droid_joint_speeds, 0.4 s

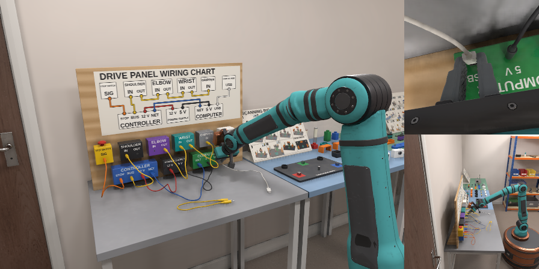R joints -17 6 111 -17 15 21, 815 217 61, 73 14 -67, -20 98 0, 15. Camera -416 562 517, 95 -20 -24, -22 -98 -4

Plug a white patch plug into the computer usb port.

[0.00, 0.02, -0.03, 0.02, 0.00, -0.02, 1.00]
